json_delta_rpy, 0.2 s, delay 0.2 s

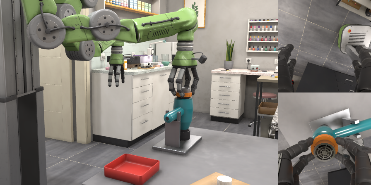R 510 71 192, 0 0 -100, -60 -80 0, 43, tips 19 -29 146, 18 30 146, -18 28 146, -18 -28 146. L 173 474 166, 0 0 -100, 0 -100 0, 126, tips 18 74 147, 18 -74 147, -18 -74 147, -18 74 147. Base. Camera 500 -1017 364, -14 98 -16, 99 14 1

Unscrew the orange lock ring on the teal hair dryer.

{"right": {"position": {"x": -0.5, "y": 0.4, "z": 0.6}, "rotation": {"roll": 0.0, "pitch": 0.1, "yaw": 22.0}, "grip": 0.23}}
